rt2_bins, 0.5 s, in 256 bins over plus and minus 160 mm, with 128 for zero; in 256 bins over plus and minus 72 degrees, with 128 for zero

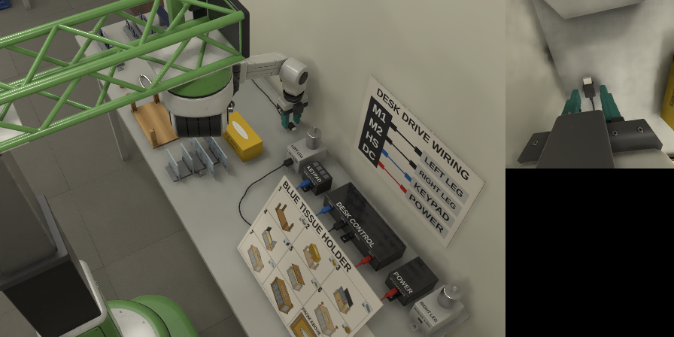R 798 313 27, -1 0 -100, -100 0 1, 38. Base. Camera 39 -708 1370, 31 53 -79, 86 -51 0

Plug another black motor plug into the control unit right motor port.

0 128 128 122 128 128 128 153 128 128 128
